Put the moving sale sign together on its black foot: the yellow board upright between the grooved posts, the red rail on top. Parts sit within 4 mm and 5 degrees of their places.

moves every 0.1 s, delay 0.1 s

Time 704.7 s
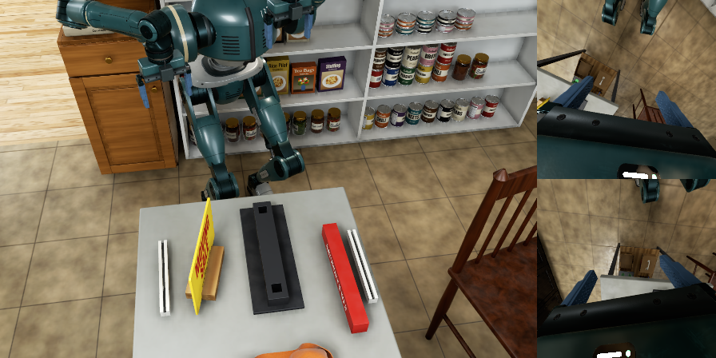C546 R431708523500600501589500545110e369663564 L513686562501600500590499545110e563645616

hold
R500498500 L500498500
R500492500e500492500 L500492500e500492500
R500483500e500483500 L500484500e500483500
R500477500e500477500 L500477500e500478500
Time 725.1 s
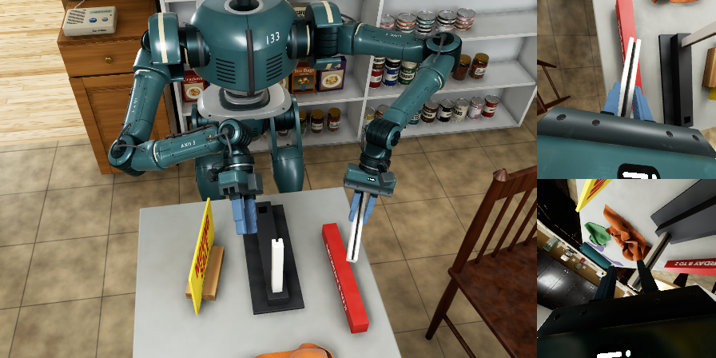C546 R485714413512557419531575558036e410710473 L547728440477592468404485525021e606666516

R470500502497478534500e465474501 L454475531526512495500e467476466
R472500502501478534500 L449481529527506492500
R474501502504478533500 L446487527527501490500
R477501502508478531500 L446492524527497490500
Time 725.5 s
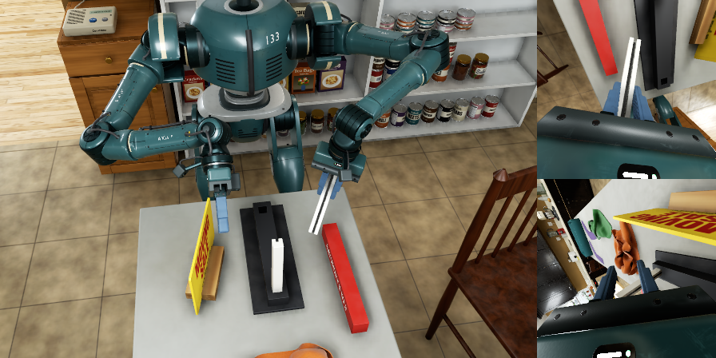C546 R473714414509562422472577558036e397699473 L527719452485599508405484528021e588657500

R479502502510477530500 L447496521527493490500
R482502502511477528500 L451499518527490490500
R485504502513477526500 L455502516527488490500
R488504503514476524500 L462505513526486491500
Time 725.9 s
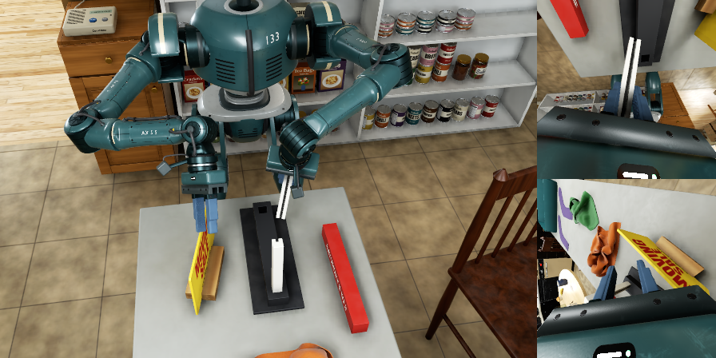C546 R465715415504576435427546550036e393690473 L506718460496589545401490509021e563660486

R490505503515475523500 L468507511524485493500
R492505503515475521500 L478509507520487495500
R495506503515475519500 L487510504515490497500
R497506503513478515500 L494506502508494498500
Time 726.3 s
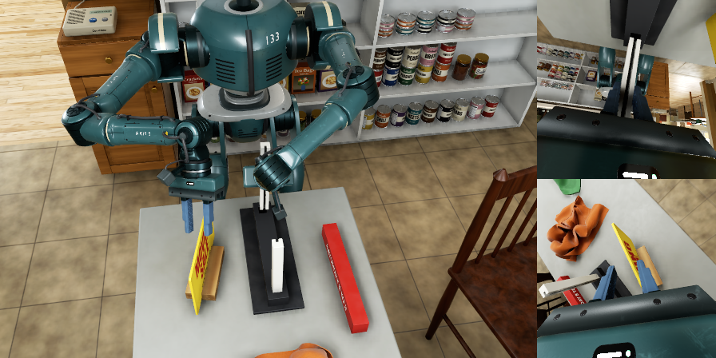C546 R461717416498589454404511524036e395684472 L495722463491572569401499489021e549670481

R498506503510483511500 L498502501
R499504502506490506500
hold
hold
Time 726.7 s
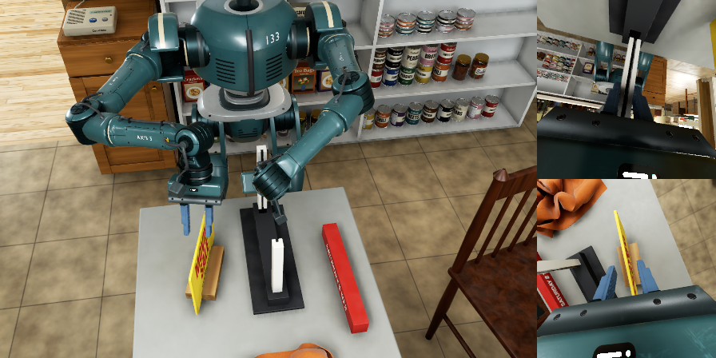C546 R461719417496593463400499508036e397683471 L495722463491570571401500487021e548671481

hold
L500503501
R500501500 L501507502
R500509500 L501511502
R500517500 L500513501
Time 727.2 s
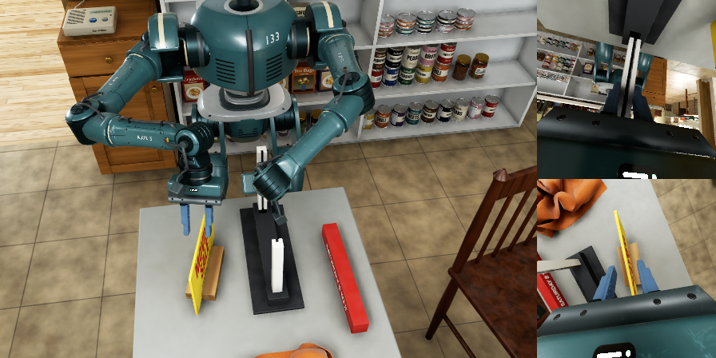C546 R461719417496593463400499509036e397684471 L495724464491570570401500487021e549672481

R500523500 L500515500
R500525500 L500516500
R500523500 L500516500499500500500
R500517500 L500515500
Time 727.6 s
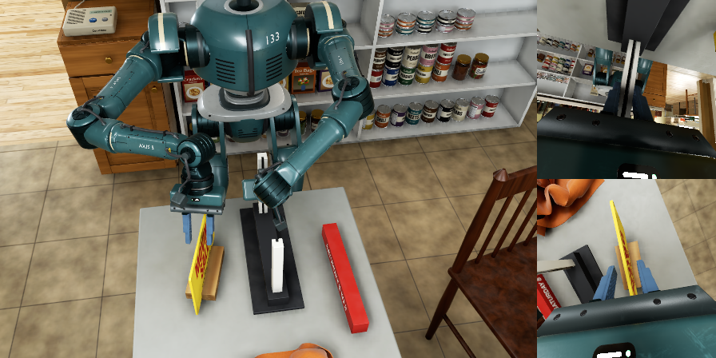C546 R461729417495593463400499509036e397688471 L495731464491570571401500487021e548676481

R500509500 L500513499e496504499
L500510499
L500505499
hold
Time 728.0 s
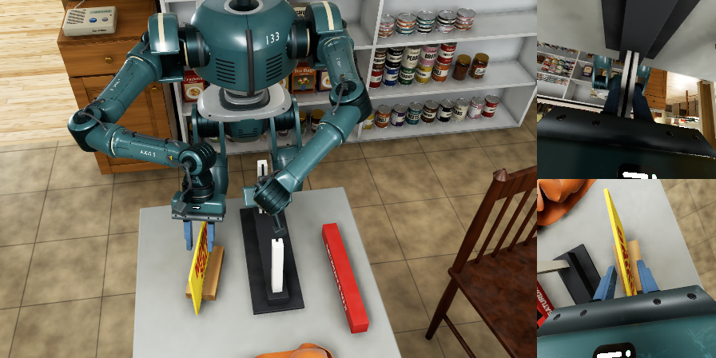C546 R461733417496593463400499509036e396689472 L495735464491570571401500487021e547677481

hold
R500501500501500500464 L500502499499500500540
L500502499499500500540
L500502500500500500540
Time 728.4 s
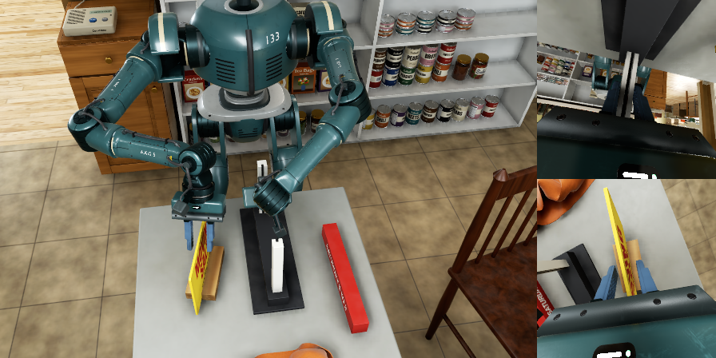C546 R461733417496593464400499509025e396689472 L495736464491571570401500487033e547677481

hold
hold
hold
hold
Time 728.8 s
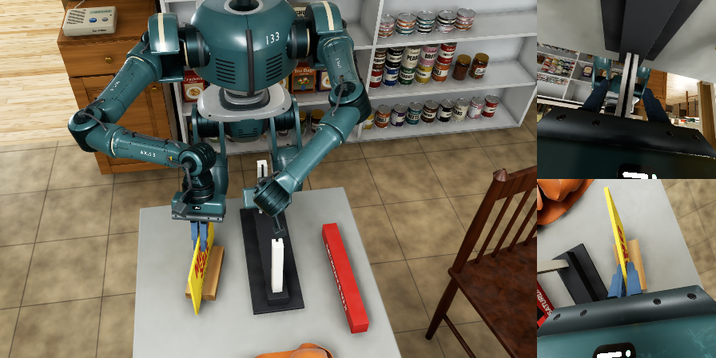C546 R461733417496593464400499509004e397689471 L495736464491570570401500487064e547678480

hold
R500497500 L500498498
R500486500 L501491491
R501472500499499499500 L502483483499500500500
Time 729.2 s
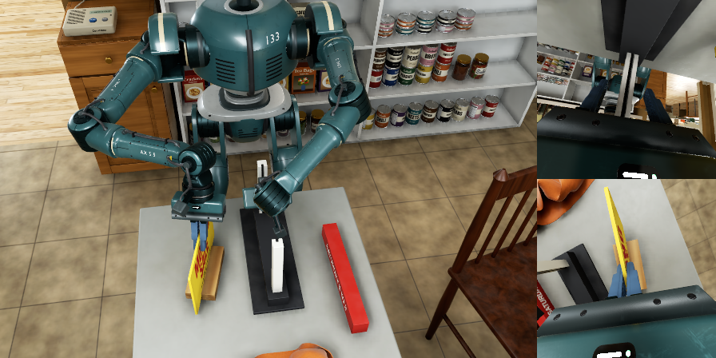C546 R461731417496593464400499509004e397688471 L495734462491570570401500487064e546677480

R504458502499496499500 L504480479493499500500
R508449506499492499500 L507482478487498499500
R515444509499489498500 L514487477480496498500
R520445511499489498500e509474496 L521492476475495497500
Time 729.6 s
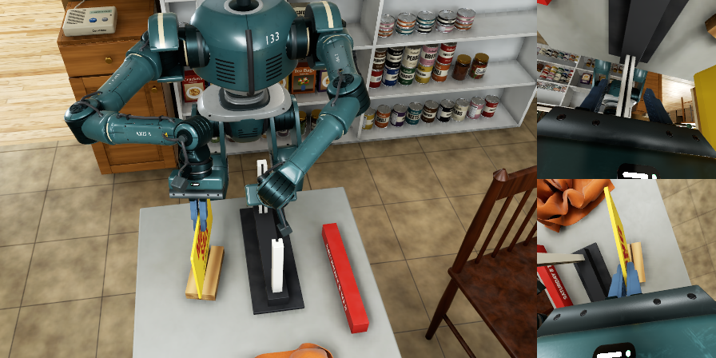C546 R464710419502592462400501498004e398680470 L499727453490582556401499484064e548669481

R525447512499491499500e517471494 L531496472473495497500
R531448513498492499500 L539500466473495496500
R536453513499494500500 L544504460475496496500
R540457513500495500500e534464496 L546507456477497496500
